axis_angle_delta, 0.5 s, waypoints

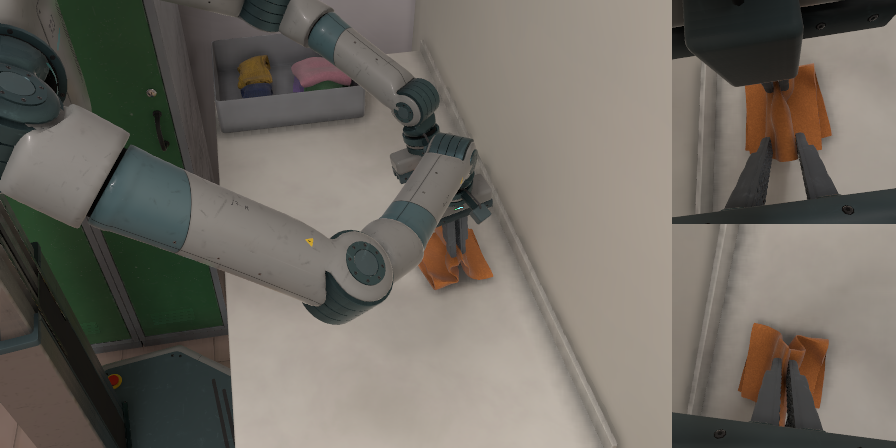R 715 -138 76, 18 3 -98, -98 0 -18, 8. L 717 -53 76, 17 -28 -95, -98 0 -17, 32. Base. Camera 258 -855 1029, 20 65 -73, 95 -30 -1

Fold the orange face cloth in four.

right position: 0.1 0.1 0.1; rotation: 0.61 0.79 0.05 0.1; gripper: 1.9
left position: 0.0 0.0 0.0; gripper: 3.7
base: 0.0 0.0 0.0
